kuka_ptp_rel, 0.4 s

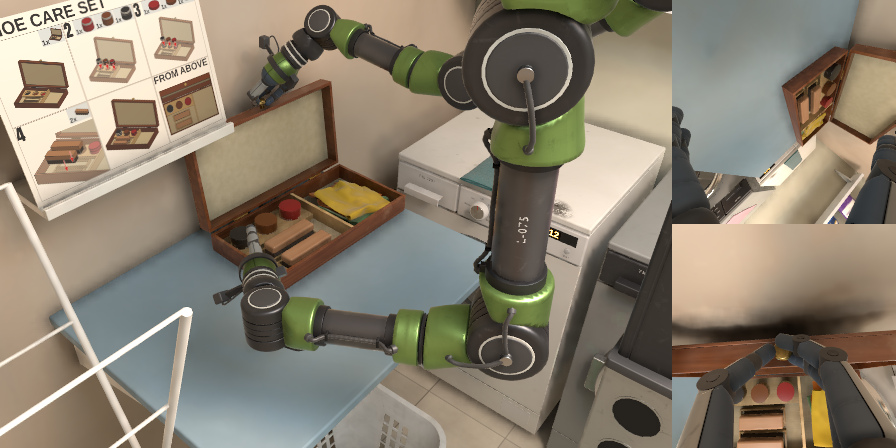R joints -4 44 56 41 -65 75, 851 -115 1179, 62 -2 -79, -3 -100 0, 6, tips 0 -18 144, 12 0 144, -12 11 147. L joints 26 -11 97 85 -63 103, 505 213 1031, 45 -54 -71, 69 -29 66, 126, tips 0 103 127, 12 -101 129, -12 -100 130. Torso joints 839. Base. Camera -179 808 1815, 53 -61 -59, -75 -66 -1

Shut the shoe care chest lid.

R: PTP_REL {A1 -0.06, A2 -1.95, A3 3.77, A4 -0.55, A5 -1.35, A6 1.35}
R: GRIP(0.0)
R: SET_index({index_x 0.0, index_y 1.7, index_z 0.3})
